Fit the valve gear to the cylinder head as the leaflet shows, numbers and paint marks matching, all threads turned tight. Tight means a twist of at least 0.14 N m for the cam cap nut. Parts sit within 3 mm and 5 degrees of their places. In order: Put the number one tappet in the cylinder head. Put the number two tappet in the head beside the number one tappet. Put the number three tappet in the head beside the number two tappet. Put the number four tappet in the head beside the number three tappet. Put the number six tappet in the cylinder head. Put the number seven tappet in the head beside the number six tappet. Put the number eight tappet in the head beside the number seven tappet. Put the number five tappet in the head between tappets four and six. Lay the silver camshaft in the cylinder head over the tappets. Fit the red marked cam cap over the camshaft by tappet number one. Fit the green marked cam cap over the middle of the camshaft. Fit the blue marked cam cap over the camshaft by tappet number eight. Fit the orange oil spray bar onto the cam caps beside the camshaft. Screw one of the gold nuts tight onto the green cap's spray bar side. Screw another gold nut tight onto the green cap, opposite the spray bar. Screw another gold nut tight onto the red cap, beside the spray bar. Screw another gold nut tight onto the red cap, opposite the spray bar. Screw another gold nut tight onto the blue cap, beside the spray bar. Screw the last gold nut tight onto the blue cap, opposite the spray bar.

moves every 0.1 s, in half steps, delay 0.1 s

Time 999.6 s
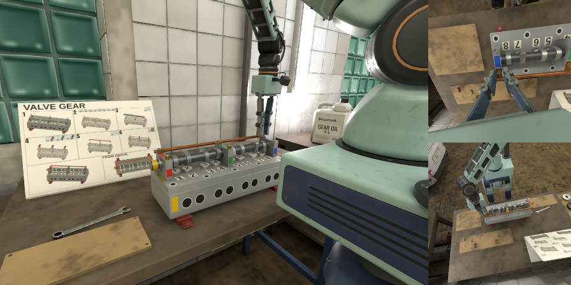C516 R540535438500600500426500433020e507426368

hold
hold
R501500498500450500500
R501500498500402500500
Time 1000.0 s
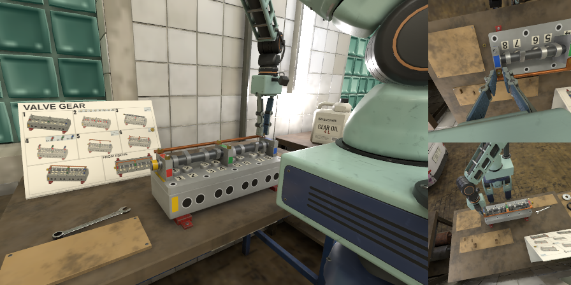C516 R540535439500600500423500437019e507426368

R503500499500384500500
R500500500500386500500
R499500502500384500500e538474503
R500498500500384500500
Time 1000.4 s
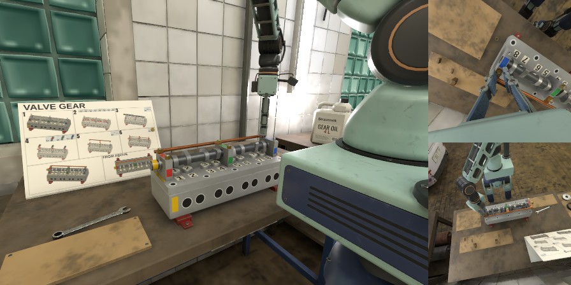C516 R540535438500600500491500400019e516419369

R500500500500384500500
R500500500502384501500
R500500500502384501500
R500498500500384500500e537482504
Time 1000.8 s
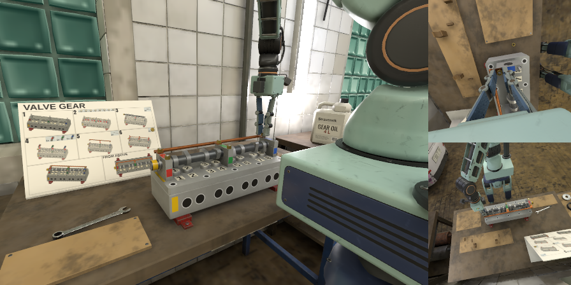C516 R540536439500600500570500429019e525413370

R500498500500384500500
R500500500500384500500
R501500498500384500500
R500500500500384500500
